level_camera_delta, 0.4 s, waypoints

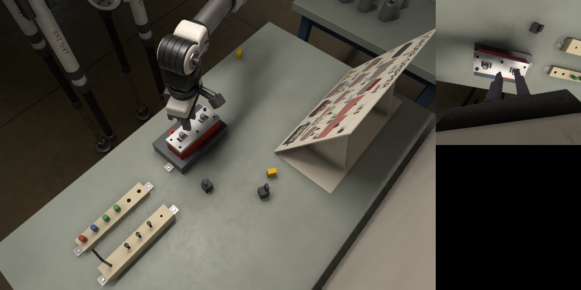R -84 666 457, 0 100 1, -28 1 -96, 26. Base. Camera 823, -1 87 50, 100 2 0

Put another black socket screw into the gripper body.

R467488420500435499500 B500500500
